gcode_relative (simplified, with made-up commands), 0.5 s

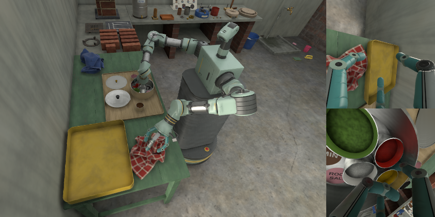R 490 -266 48, -1 -44 -90, -1 -90 44, 56, tips 0 29 102, 35 19 147, -34 19 147. L 584 420 256, 64 34 -69, 48 53 70, 80, tips 0 48 147, 42 -24 147, -42 -24 147. Base. Camera 717 820 1038, -25 -60 -76, -95 28 9

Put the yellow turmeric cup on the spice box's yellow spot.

T1 G91 G1 X0.0 Y0.1 Z-3.5 A0.0 B0.0 C0.0 S40.6
T2 G91 G1 X0.0 Y0.0 Z0.0 A0.0 B0.0 C0.0 S80.9
